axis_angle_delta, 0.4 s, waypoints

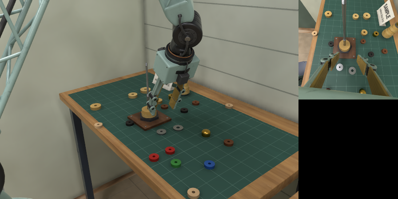R 241 -632 886, 43 -5 -90, -11 -99 0, 78. Camera -501 -74 1343, 75 -50 -42, -57 -82 -4

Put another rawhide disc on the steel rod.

position: 4.9 -8.0 0.0; rotation: 0.04 0.27 -0.96 2.6; gripper: 7.5
